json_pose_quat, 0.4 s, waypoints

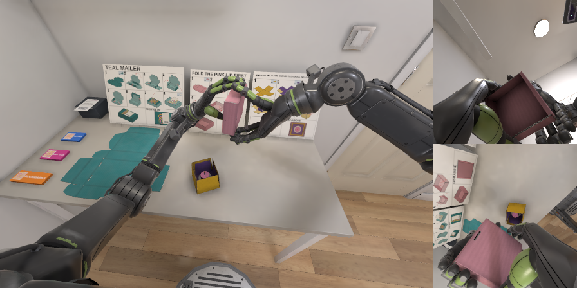R 462 -4 1120, 21 98 -5, -1 -5 -100, 96, tips 15 -23 117, 21 115 120, 4 115 120, -12 116 116, -27 109 99. L 503 -11 1120, -20 -98 -1, 0 1 -100, 96, tips 15 11 123, 20 -108 123, 4 -103 126, -12 -103 122, -28 -101 104. Base. Head 6 46. Camera 103 7 1372, 69 7 -72, 10 -99 0
{"right": {"position": [0.462, -0.004, 1.120], "rotation": [0.686, -0.720, 0.076, -0.070], "gripper": 0.096, "thumb": [0.015, -0.023, 0.117], "index": [0.021, 0.115, 0.120], "middle": [0.004, 0.115, 0.120], "ring": [-0.012, 0.116, 0.116], "little": [-0.027, 0.109, 0.099]}, "left": {"position": [0.503, -0.011, 1.120], "rotation": [0.071, -0.070, -0.705, 0.702], "gripper": 0.096, "thumb": [0.015, 0.011, 0.123], "index": [0.020, -0.108, 0.123], "middle": [0.004, -0.103, 0.126], "ring": [-0.012, -0.103, 0.122], "little": [-0.028, -0.101, 0.104]}, "base": [0.000, 0.000, 0.000], "head": [0.103, 0.803]}

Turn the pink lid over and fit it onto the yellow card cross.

{"right": {"position": [0.463, -0.004, 1.120], "rotation": [0.686, -0.721, 0.076, -0.070], "gripper": 0.087, "thumb": [0.015, -0.013, 0.123], "index": [0.021, 0.101, 0.125], "middle": [0.004, 0.101, 0.125], "ring": [-0.012, 0.098, 0.121], "little": [-0.027, 0.098, 0.106]}, "left": {"position": [0.504, -0.009, 1.120], "gripper": 0.085, "thumb": [0.014, 0.005, 0.124], "index": [0.021, -0.101, 0.126], "middle": [0.004, -0.101, 0.126], "ring": [-0.012, -0.101, 0.122]}, "head": [0.093, 0.805]}
